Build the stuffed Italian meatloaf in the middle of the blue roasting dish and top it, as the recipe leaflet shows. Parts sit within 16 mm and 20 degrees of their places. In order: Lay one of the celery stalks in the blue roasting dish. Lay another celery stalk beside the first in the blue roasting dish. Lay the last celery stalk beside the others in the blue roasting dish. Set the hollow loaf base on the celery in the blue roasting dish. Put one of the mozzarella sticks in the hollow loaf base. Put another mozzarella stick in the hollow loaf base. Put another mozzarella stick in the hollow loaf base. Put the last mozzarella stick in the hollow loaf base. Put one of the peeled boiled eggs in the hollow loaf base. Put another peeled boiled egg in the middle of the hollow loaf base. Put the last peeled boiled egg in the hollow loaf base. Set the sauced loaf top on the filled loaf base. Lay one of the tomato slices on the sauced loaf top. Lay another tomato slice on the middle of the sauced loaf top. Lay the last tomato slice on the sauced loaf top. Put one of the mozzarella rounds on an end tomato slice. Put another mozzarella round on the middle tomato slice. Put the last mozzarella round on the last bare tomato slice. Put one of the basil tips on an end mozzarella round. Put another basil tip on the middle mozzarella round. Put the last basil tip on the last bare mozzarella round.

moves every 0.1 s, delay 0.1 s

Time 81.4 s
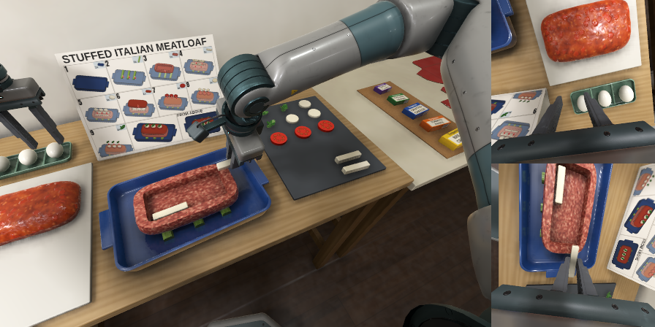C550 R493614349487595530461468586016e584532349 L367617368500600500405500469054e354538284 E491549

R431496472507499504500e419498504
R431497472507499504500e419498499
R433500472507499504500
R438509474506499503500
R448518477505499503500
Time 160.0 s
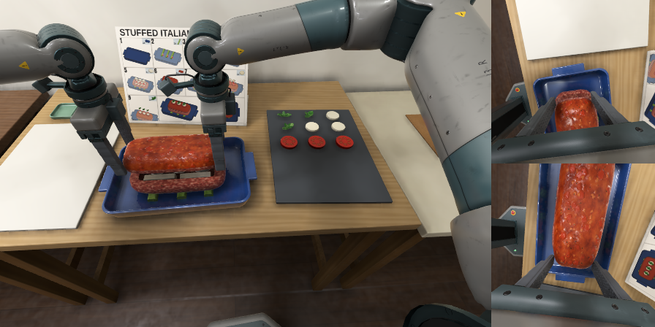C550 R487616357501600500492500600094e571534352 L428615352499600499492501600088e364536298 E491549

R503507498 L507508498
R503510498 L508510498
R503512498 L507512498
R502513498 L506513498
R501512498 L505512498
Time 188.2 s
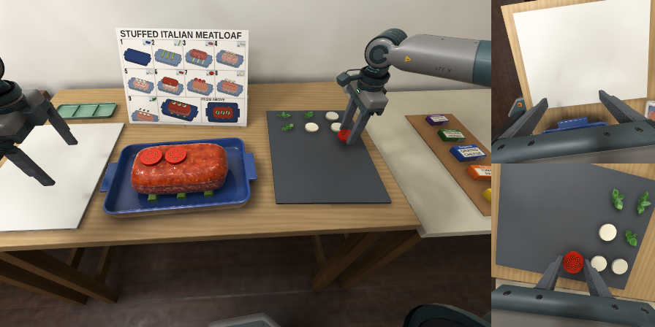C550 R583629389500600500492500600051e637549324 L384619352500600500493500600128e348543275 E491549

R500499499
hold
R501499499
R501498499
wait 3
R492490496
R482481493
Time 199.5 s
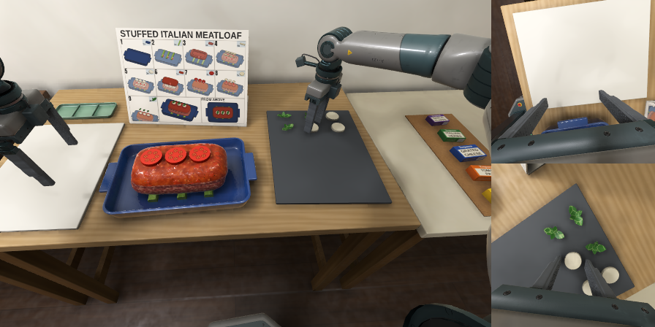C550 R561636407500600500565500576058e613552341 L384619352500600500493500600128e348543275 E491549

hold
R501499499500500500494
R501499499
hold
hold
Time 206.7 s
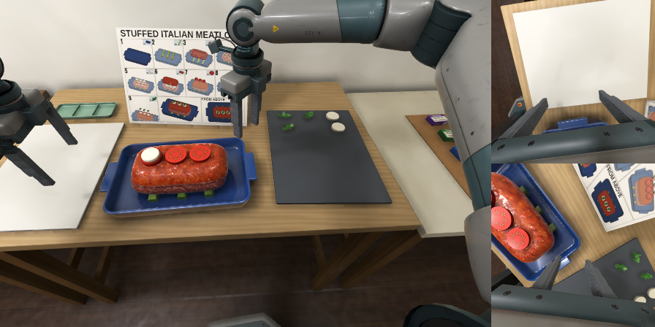C550 R507612378500600500565500576059e587537350 L384619352500600500493500600128e348542275 E491549

R569510525
R570511526
R570511526
R570510526
R569510525e534509484
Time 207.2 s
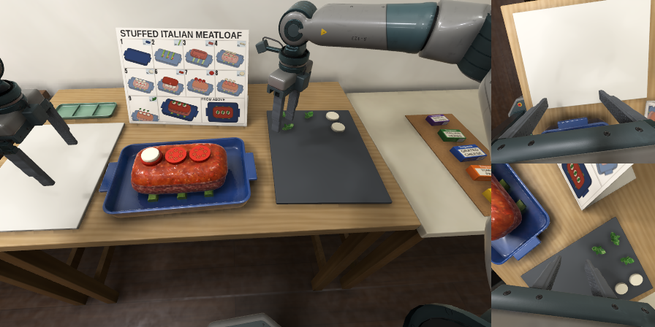C550 R534617389500600500565500576059e606541344 L384619352500600500493500600128e348542275 E491549

R569510525e530509485
R569511525e526508486
R568511526e523510487
R568513526e519511489
R567516525e516511490
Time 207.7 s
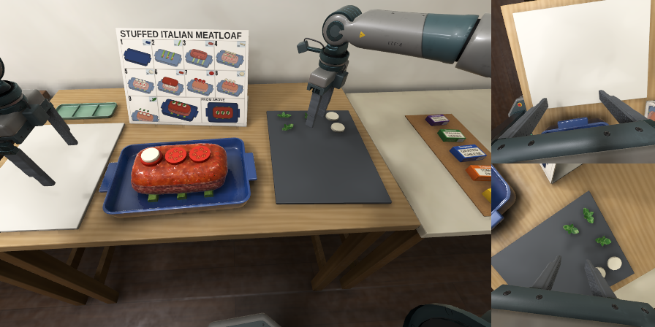C550 R561621399500600499565501576059e619545337 L384619352500600500493500600128e348543275 E491549

R559521521
R545524516
R529521510
R515513505
hold
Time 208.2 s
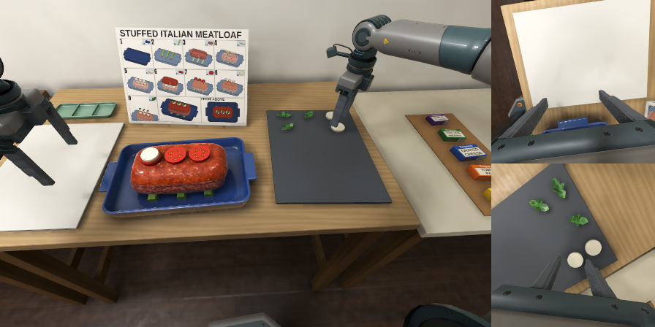C550 R582629407499600499565501576059e624549334 L384618352500600500493500600128e348542275 E491549

hold
hold
hold
R500506498
R499513497
R500517497
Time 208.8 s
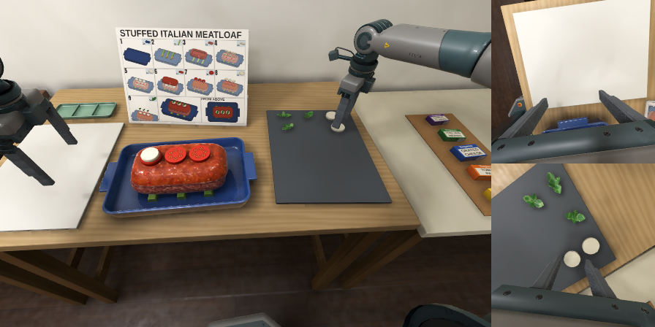C550 R584631408500600500565500576059e624550334 L384618352500600500493500600128e348542275 E491549

R500515498
R500510499
hold
hold
R500499499501500500493
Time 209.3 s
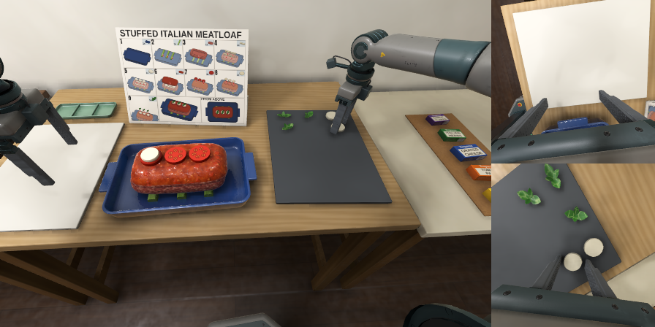C550 R583637408500600500565500576059e624553334 L384618352500600500493500600128e348542275 E491549

R500499499
hold
hold
hold
R500499499500500500494
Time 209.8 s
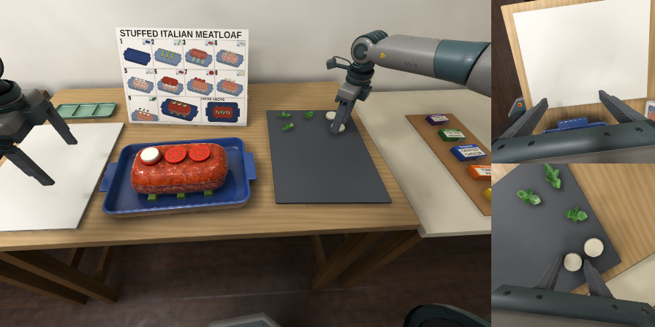C550 R583637408500600501565500576052e625553334 L384618352500600500493500600128e348542275 E491549

hold
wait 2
R500499499500500500496
hold
R500491499
R500476499
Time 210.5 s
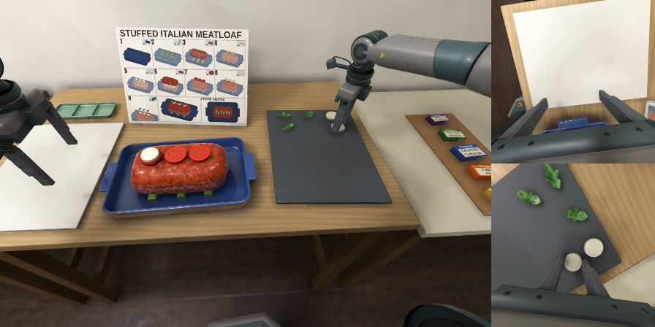C550 R583637408500600500565500576044e624553334 L384618352500600500493500600128e348542275 E491549

R500470499
R500476498
R500487498
hold
hold
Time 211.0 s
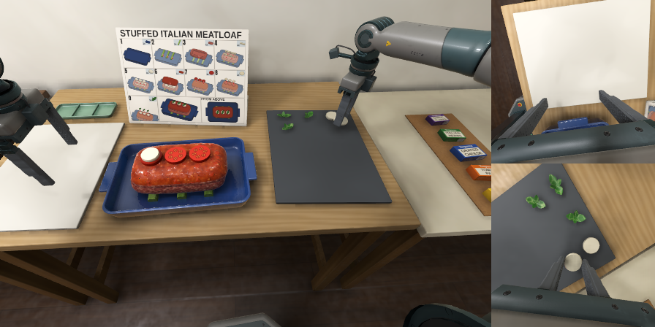C550 R583629408500600501565500576043e625549334 L384618352500600500493500600128e348542275 E491549

hold
R492489495
R481480491
R463474483
R448475477
R437479472e481487512
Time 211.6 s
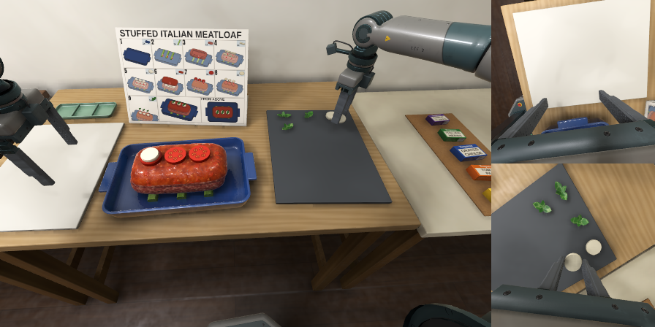C550 R578625406500600501565500576043e624547334 L384618352500600500493500600128e348542275 E491549

R432483470e475486515
R430486469
R430488468
R430488468
R430488468
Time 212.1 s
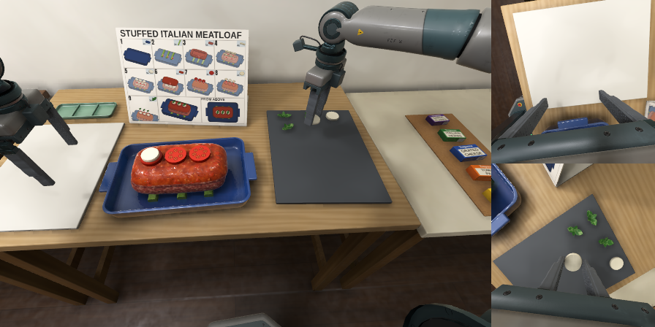C550 R552618395501600501565499576043e616542338 L384619352500600500493500600128e348542275 E491549

R429488468
R429489468e454489519
R429488468
R430489469
R430489469
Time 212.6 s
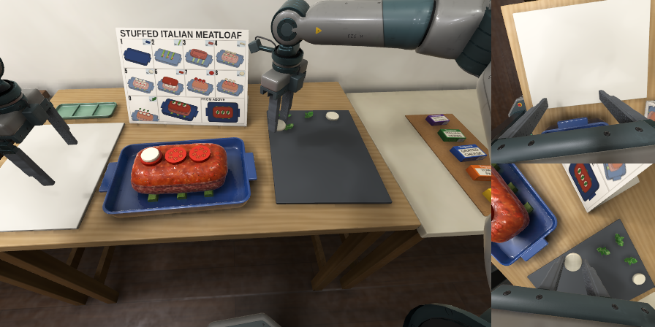C550 R524614382501600501565499576043e601538346 L384619352500600500493500600128e348542275 E491549

R430489469
R430488468
R430488468
R431488468e437491506
R431489468e435491503
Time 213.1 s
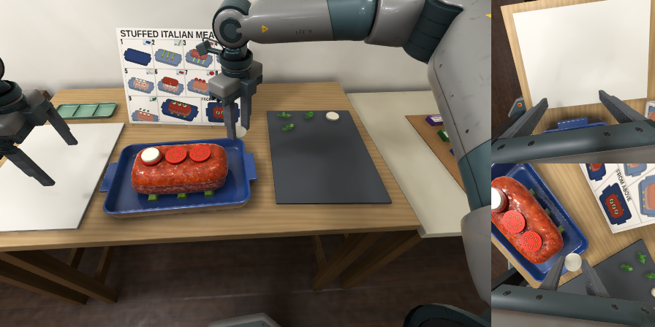C550 R496610370501600500565499576043e578534351 L384619352500600500493500600128e348543275 E491549

R430490469
R431494469
R436503471
R446512475
R464517482
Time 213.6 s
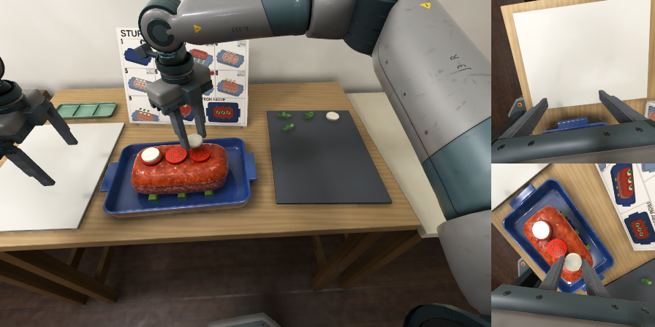C550 R469607359501600500565499576043e553531351 L384619352500600500493500600128e348542275 E491549

R482516490
R494510496
hold
hold
hold
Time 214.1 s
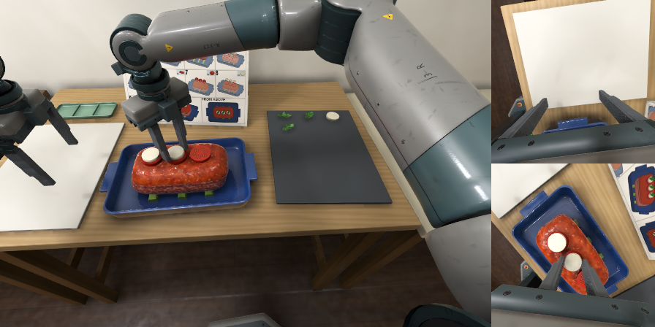C550 R459612355500600500565499576043e544535350 L384619352500600500493500600128e349542275 E491549

hold
R501499499500500500511
hold
hold
hold
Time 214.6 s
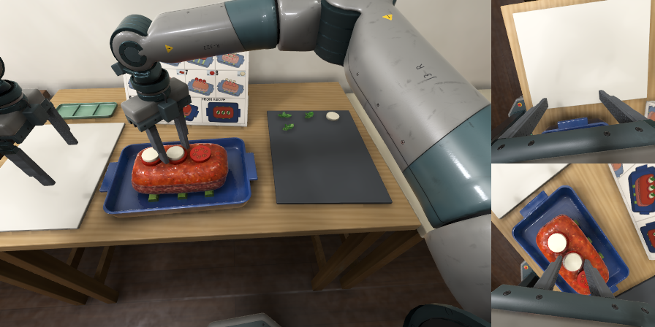C550 R459613355500600500565500576054e544535351 L384619352500600500493500600128e349542275 E491549

R501496499
R501489499
R509482504
R522477511
R539480520500500500504
R553489527
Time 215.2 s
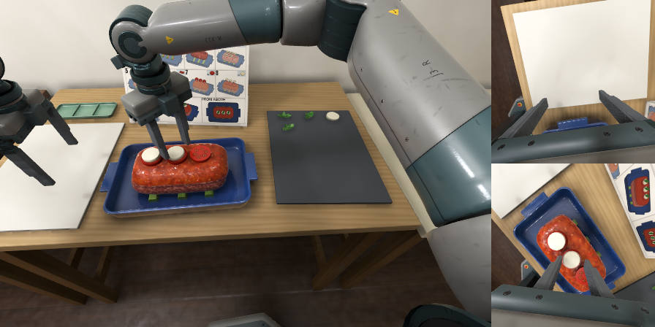C550 R461608356500600500565499576054e546533350 L384619352500600500493500600128e349542275 E491549

R562498532
R565505534
R566509535500500500500e556509501
R566511534e553509499
R566511535e553508496
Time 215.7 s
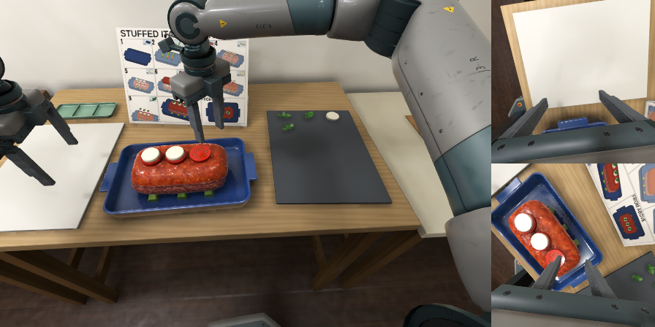C550 R483607368500600500565500576058e567533352 L384619352500600500493500600128e348542275 E491549

R566510534
R567510535
R566510535
R566511535
R566511535
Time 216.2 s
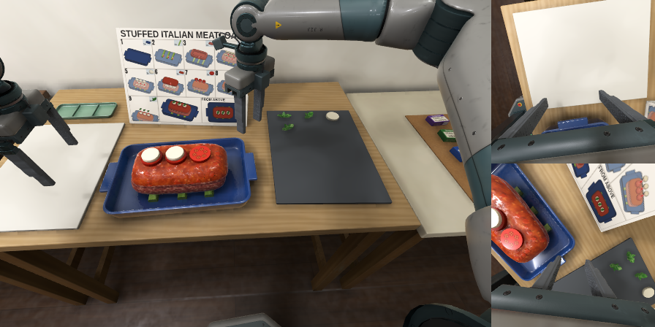C550 R509612382500600500565500576058e588537349 L384619352500600500493500600128e348543275 E491549

R567511534
R567511535
R567511535
R567511535
R566511535e521510492
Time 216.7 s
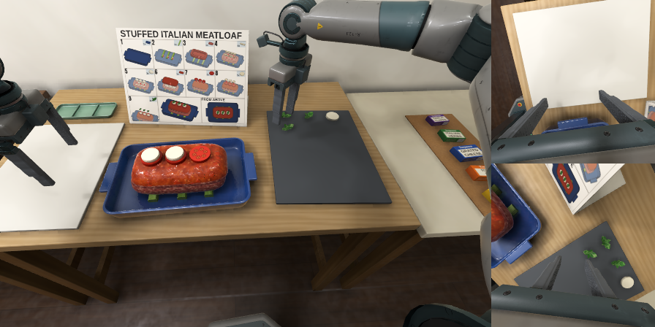C550 R535616397500600500565500576058e603542345 L384619352500600500493500600128e348543275 E491549

R566511535e517508493
R566511535
R566512534
R565514534
R564517534
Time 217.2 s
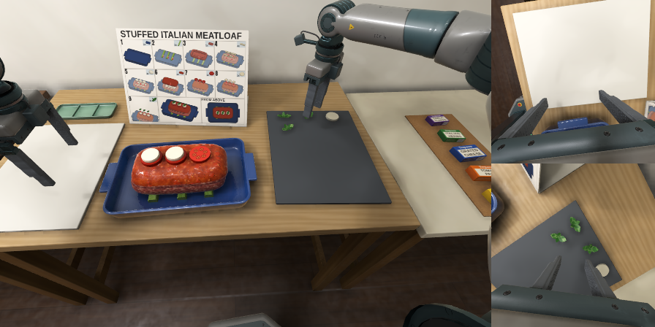C550 R560622411500600500565500576058e611546342 L384619352500600500493500600128e348543275 E491549

R556520530
R543524522
R528521513
R514514506
hold
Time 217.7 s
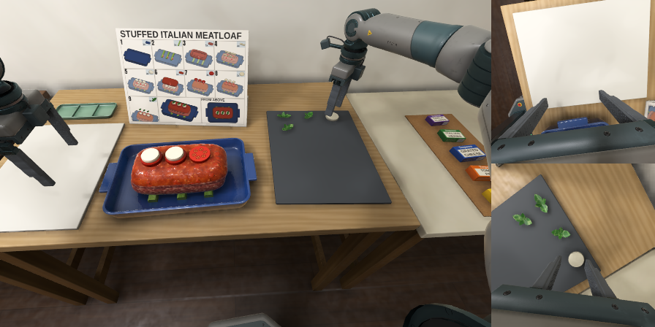C550 R581630422500600499565501576058e611552342 L384619352500600500493500600128e348543275 E491549

hold
hold
R500506500
R500513500
R500517500
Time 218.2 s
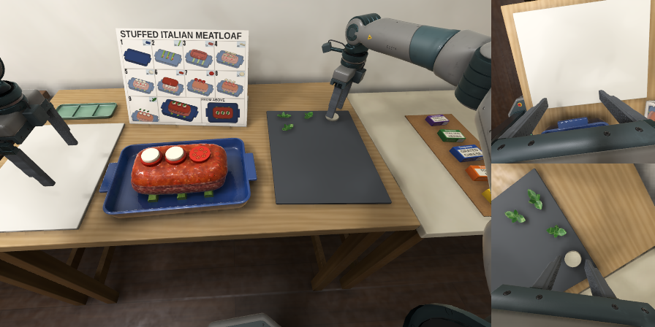C550 R582632423500600500565500576058e611553342 L384619352500600500493500600128e348543275 E491549

R500515499
R500509499
hold
hold
R500500499500500500494
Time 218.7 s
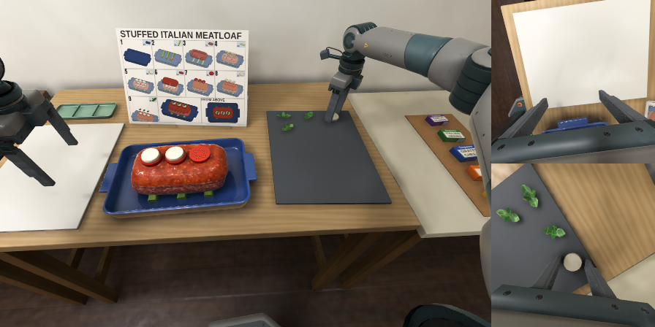C550 R582637423500600500565500576058e610556343 L384619352500600500493500600128e348543275 E491549

hold
R500500499500500500494
hold
R500499498500500500496
hold
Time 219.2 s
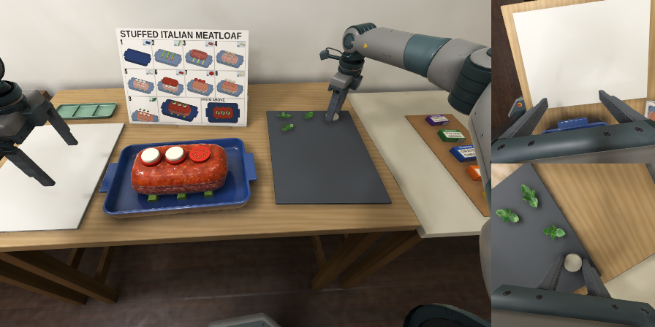C550 R582638423500600500565500576045e610556343 L384619352500600500493500600128e348543275 E491549

R501496498
R501483499
R501471499
R500471499
hold
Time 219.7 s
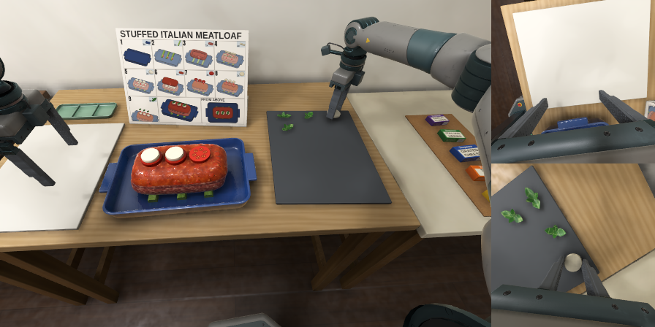C550 R582633423500600500565500576043e610554343 L384619352500600500493500600128e348543275 E491549

hold
hold
hold
hold
R493489494
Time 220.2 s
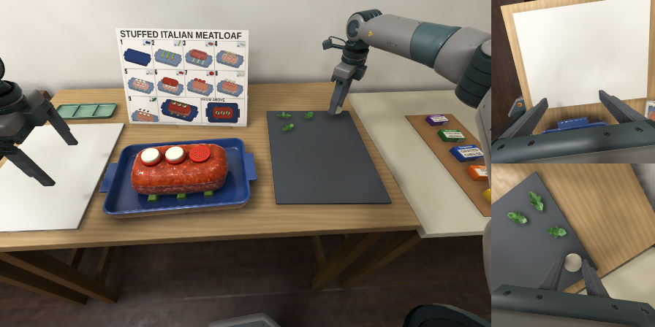C550 R582630423500600500565500576043e610552342 L384619352500600500493500600128e348543275 E491549

R484480488
R469474479
R456475471e502482497
R446479465
R441483462
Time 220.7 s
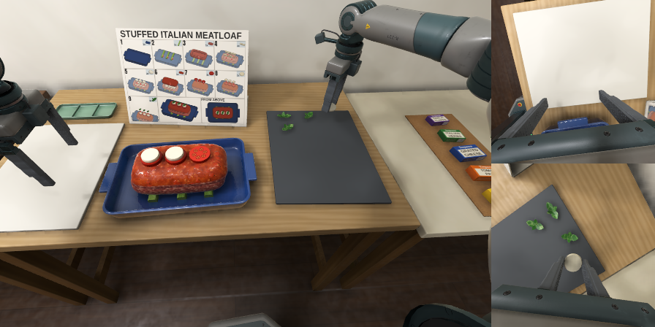C550 R572622417500600501565499576043e612548341 L384619352500600500493500600128e348542275 E491549

R439486460
R439488460
R439488460
R438488460
R438488460
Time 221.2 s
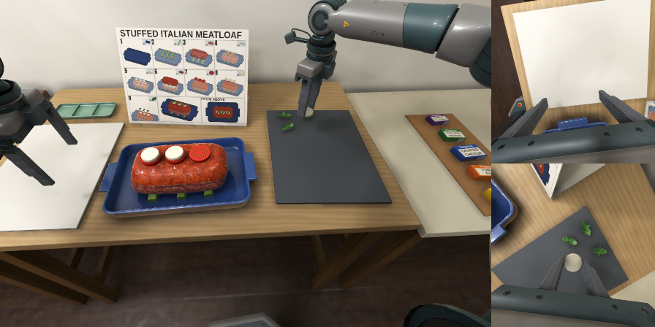C550 R548617402501600501565499576043e610542342 L384618352500600500493500600128e348542275 E491549

R439488460e472490511
R439489461e470490511
R439489461e467489511
R439489461e462490512
R439489460
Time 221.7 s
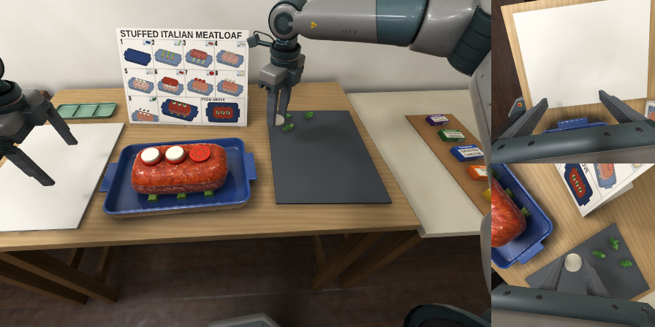C550 R524613387500600501565499576043e600538346 L384619352500600500493500600128e348542275 E491549

R439488460
R439488460
R439488460
R440489461
R440491461
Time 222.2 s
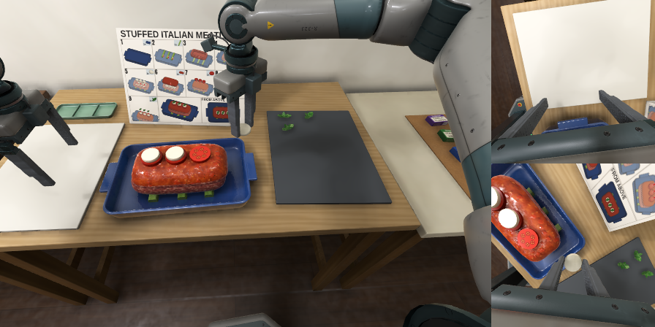C550 R499609372501600500565499576043e583534350 L384619352500600500493500600128e348543275 E491549

R441494461e446491503
R445503464e448496502
R453512469e454504502
R469516479
R484516488
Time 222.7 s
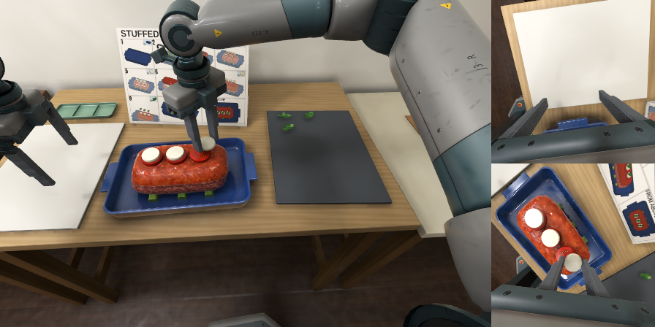C550 R477609358501600500565499576043e563532352 L384619352500600500493500600128e349543275 E491549

hold
R500505498
hold
hold
hold
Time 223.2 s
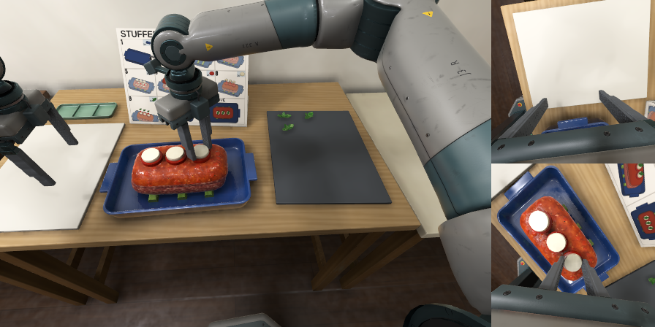C550 R474613356500600500565500576043e559534352 L384619352500600500493500600128e348543275 E491549

hold
R501499499500500500511
hold
hold
hold
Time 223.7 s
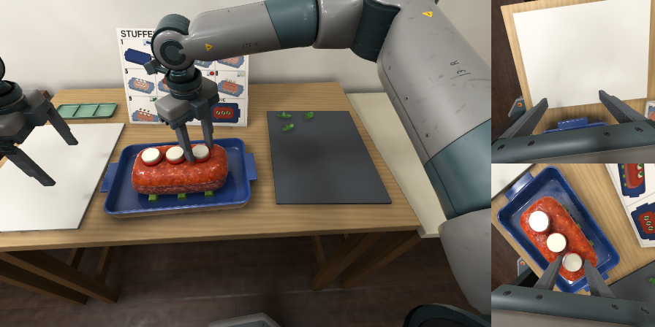C550 R474613356500600500565500576054e559534352 L384619352500600500493500600128e348543275 E491549

R501496499
R501489499
R507483503501497500500
R517480511501493500500
R529484520500486500490
R539492528500481500500
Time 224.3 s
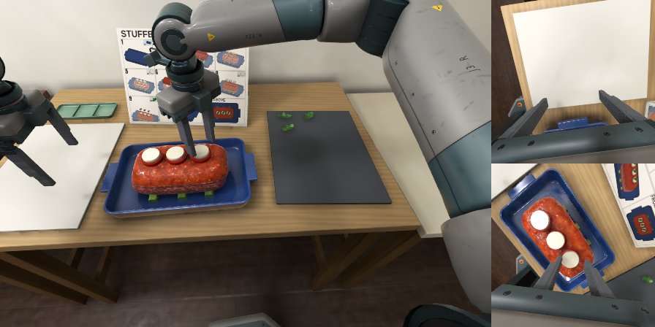C550 R477608358501600501562499579054e560532352 L384619352500600500493500600128e349543275 E491549

R545502533500476500500
R548509536500474500500
R549513537500474500500
R550514537500474500500
R550515537500473500500
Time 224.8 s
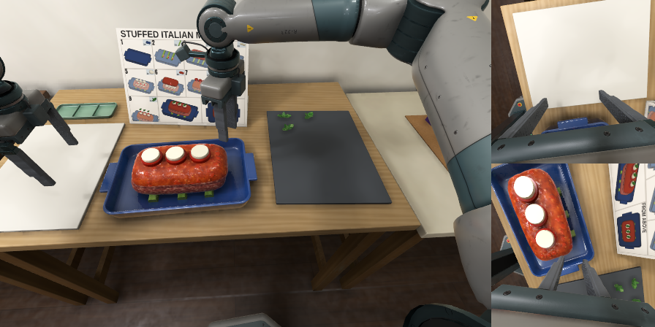C550 R494610372500600500533500594044e575536352 L384619352500600500493500600128e348543275 E491549

R550515537500473500500
R550515538500473500500
R550516537500473500500e527513495
R550516537501473500500
R550516537501473500500
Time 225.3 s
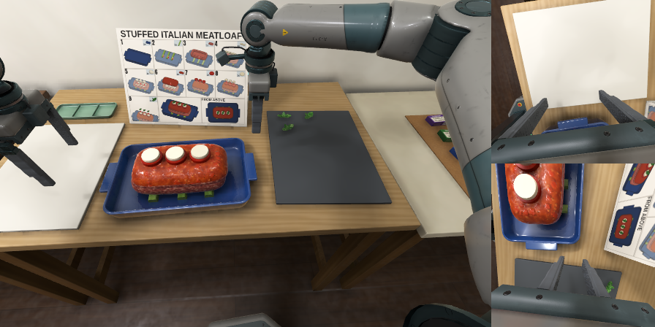C550 R513616387500600500497500600044e589542350 L384619352500600500493500600128e348543275 E491549

R550516537501473500500
R550518537501473499500
R547519535501473499500
R541520530501473499500
R533522524500475500500
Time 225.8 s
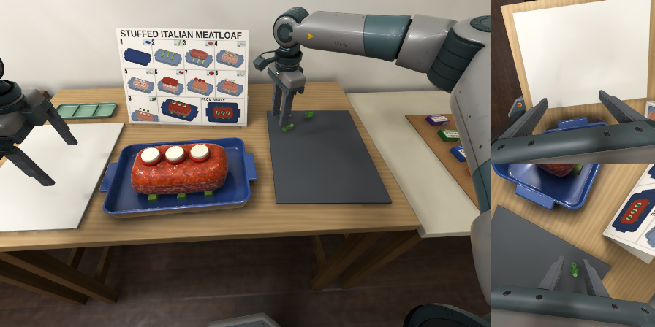C550 R532623402500600500461500592044e598547348 L384619352500600500493500600128e348543275 E491549

R525523518500478500500
R517520511501484500500
hold
R504505502501496500500
hold
